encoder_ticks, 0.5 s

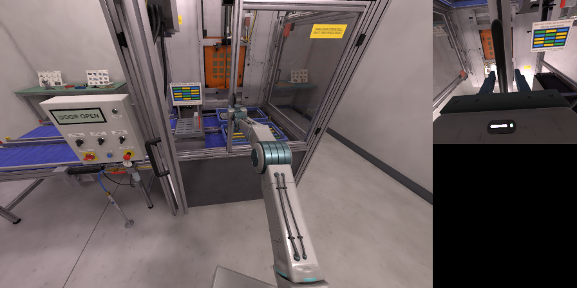R joints -19 54 2 53 -9 -17 7, 901 318 1271, 92 39 1, -39 92 -1, 42. Torso joints 587. Base. Head 16 35. Camera 8 175 1615, 78 23 -58, 28 -96 0
1828,2661,2066,2645,1947,1853,2124,42,587,0,0,2048,2231,2452

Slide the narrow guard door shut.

1821,2496,2048,2951,1979,1718,2102,42,587,0,0,2047,2230,2452
